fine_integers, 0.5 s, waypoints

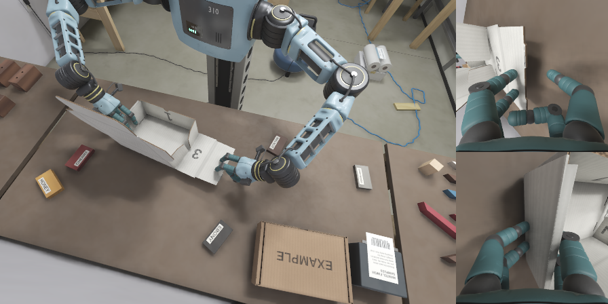R 481 -136 831, -1 53 -85, -2 85 53, 6, tips 19 -10 130, 19 12 132, -19 11 132, -19 -11 130. L 482 266 841, 1 -71 -71, -2 71 -71, 44, tips 19 30 131, 19 -30 131, -19 -30 131, -19 -21 85. Base. Camera 728 349 1489, -43 -15 -89, -43 90 6
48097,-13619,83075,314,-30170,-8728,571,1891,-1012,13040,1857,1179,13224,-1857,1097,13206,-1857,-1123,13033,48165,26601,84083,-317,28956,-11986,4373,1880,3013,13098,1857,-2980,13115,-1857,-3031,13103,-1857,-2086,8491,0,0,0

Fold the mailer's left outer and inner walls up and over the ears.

47976,-13510,82929,290,-30819,-5644,0,1889,-573,12859,1857,105,12744,-1857,94,12713,-1857,-543,12845,47992,23424,85358,-247,27294,-15395,4365,1881,3032,13101,1857,-3006,13149,-1857,-3063,13133,-1857,-2074,8490,-1,6,-1
